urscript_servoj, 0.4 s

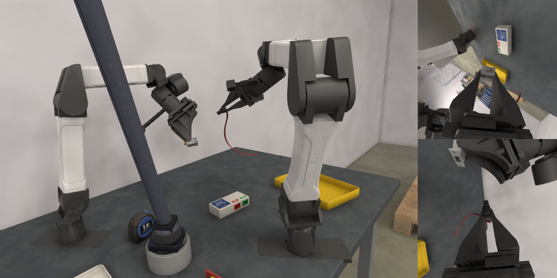R joints 10 -19 101 53 52 55, 311 -117 1104, 44 71 -55, 23 50 84, 14. L joints 40 9 81 70 46 -15, 249 -1 1020, -25 -70 -67, 81 23 -54, 25. Camera -453 -197 1195, 96 18 -24, 16 -98 -8
servoj([0.1828, -0.3394, 1.7559, 0.9236, 0.9006, 0.9676]) # right
rq_move(208) # right
servoj([0.6940, 0.1565, 1.4114, 1.2165, 0.8000, -0.2563]) # left
rq_move(170) # left

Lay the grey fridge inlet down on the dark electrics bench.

rq_move(242) # right
servoj([0.6939, 0.1563, 1.4114, 1.2262, 0.8000, -0.2563]) # left
rq_move(186) # left
